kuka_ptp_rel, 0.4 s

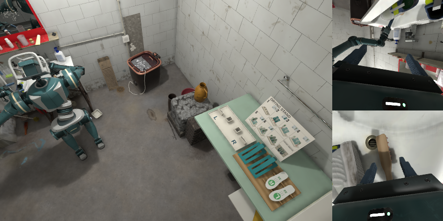R joints 53 24 -60 81 41 -74 31, 596 -117 692, 42 10 -90, 27 -96 2, 64. L joints -14 68 14 126 121 -46 117, 397 218 904, 42 -85 -33, 91 37 20, 110. Torso joints 252. Base. Camera -1415 -153 2292, 45 -34 -83, -61 -79 0

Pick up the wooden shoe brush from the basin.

R: PTP_REL {A1 -0.43, A2 -6.79, A3 -1.91, A4 -14.36, A5 -3.22, A6 7.83, A7 -3.48}
L: PTP_REL {A1 -0.07, A2 0.01, A3 0.08, A4 0.08, A5 -0.04, A6 0.03, A7 0.05}
